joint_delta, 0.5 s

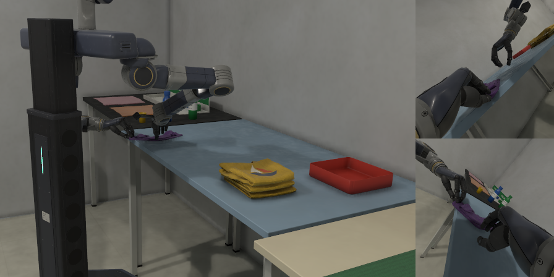R joints 27 82 -128 112 -17 -40 107, 419 53 48, 28 32 -91, 61 67 42, 20, tips 15 29 124, 21 64 125, 4 65 125, -13 65 122, -28 67 109. L joints 83 11 -48 76 95 -96 -96, 419 227 12, 39 -67 -63, -32 55 -77, 0, tips 15 -37 126, 21 -51 126, 4 -50 127, -13 -47 122, -28 -49 110. Torso joints 546. Base. Camera -1016 -1417 564, 75 61 -25, 64 -77 2

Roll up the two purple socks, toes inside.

R500499500500499500500501t500500500i500500500m500500500r500500499l500500500 L504520449639373541643500t504466485i498518492m501511495r500500500l500500500 B500500500
